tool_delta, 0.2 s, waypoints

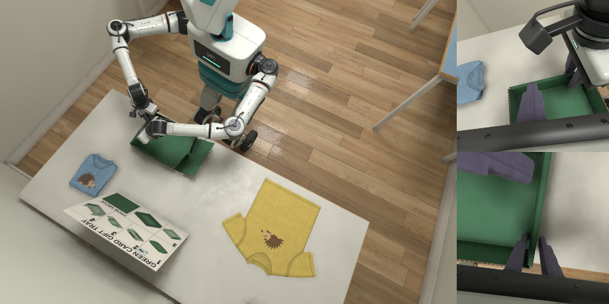R -380 1170 636, 0 100 0, -88 0 47, 26. L -402 1091 527, -57 77 29, 53 7 85, 0. Base. Camera 1196, 2 93 36, 100 -3 0

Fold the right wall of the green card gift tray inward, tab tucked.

R500500500500500500500 L483514464500500515500 B500500500
